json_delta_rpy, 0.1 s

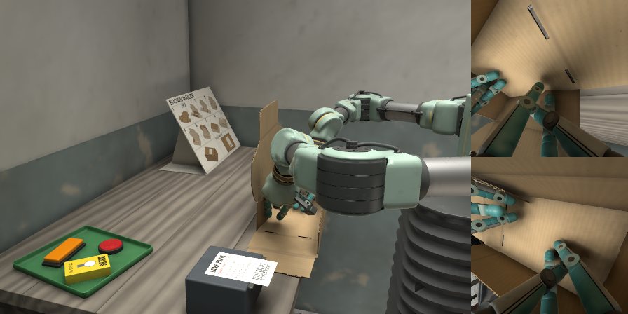R 485 -74 850, 21 45 -87, -29 -82 -49, 28, tips 0 34 130, 10 11 155, -14 8 156. L 534 38 854, 21 -42 -88, 6 91 -42, 30, tips 0 -34 129, 13 -12 156, -15 -8 155. Base. Camera 376 939 1286, 27 -92 -29, -96 -28 0

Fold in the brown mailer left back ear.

{"right": {"grip": 0.33, "middle": {"middle_x": -1.4, "middle_y": 0.8, "middle_z": 0.3}}, "left": {"position": {"x": -5.5, "y": 6.0, "z": 0.9}, "rotation": {"roll": -0.2, "pitch": 0.9, "yaw": 0.0}, "grip": 0.22, "middle": {"middle_x": 0.2, "middle_y": -0.4, "middle_z": 1.0}}}
